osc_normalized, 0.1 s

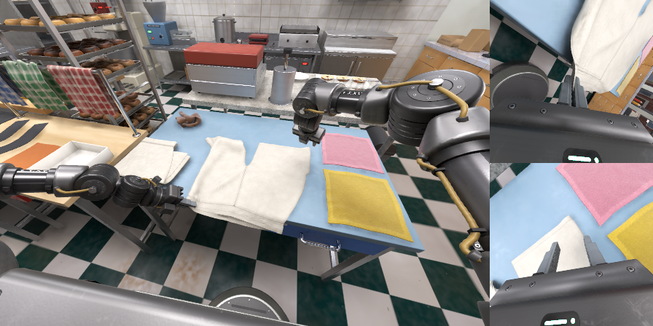R 732 -176 975, 50 -28 -82, -50 -87 0, 46. L 412 258 865, 30 -59 -75, 25 -71 66, 3. Base. Head 9 46. Camera 130 12 1420, 69 11 -72, 15 -99 0

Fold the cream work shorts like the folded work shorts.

[0.000, 0.011, -0.001, 0.000, 0.000, 0.000, 0.16, -0.001, -0.022, 0.002, -0.001, 0.001, -0.020, 1.00, 0.015, 0.000, 0.017, 0.000, 0.000]
